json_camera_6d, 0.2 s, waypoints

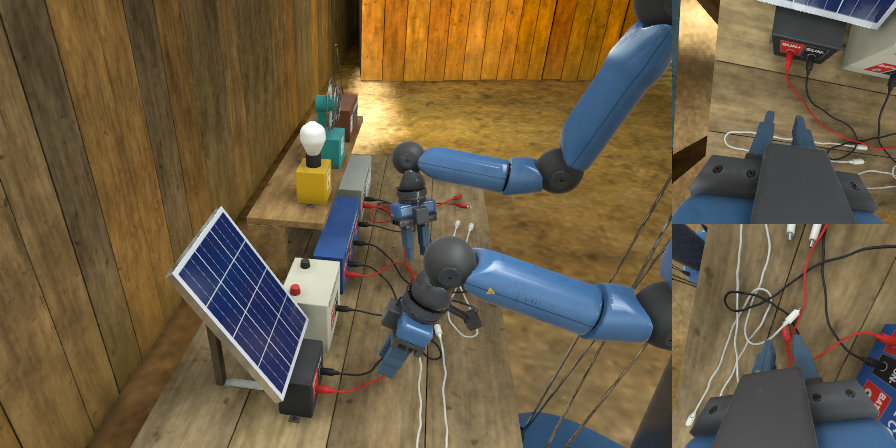R 190 66 1231, 12 96 23, -94 19 -29, 28. L 88 228 872, -34 77 53, 17 -51 84, 28. Base. Camera 769, -1 -86 -51
{"right": {"position": [0.190, 0.066, 1.231], "rotation": [0.323, 0.185, -0.928, -0.939, 0.186, -0.289], "gripper": 0.028}, "left": {"position": [0.088, 0.228, 0.872], "rotation": [-0.926, -0.376, -0.044, 0.167, -0.509, 0.844], "gripper": 0.028}, "base": [0.000, 0.000, 0.000]}

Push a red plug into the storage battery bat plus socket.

{"right": {"position": [0.192, 0.079, 1.236], "rotation": [0.361, 0.177, -0.916, -0.923, 0.207, -0.324], "gripper": 0.028}, "left": {"position": [0.087, 0.228, 0.873], "rotation": [-0.926, -0.376, -0.044, 0.167, -0.510, 0.844], "gripper": 0.028}, "base": [0.000, 0.000, 0.000]}
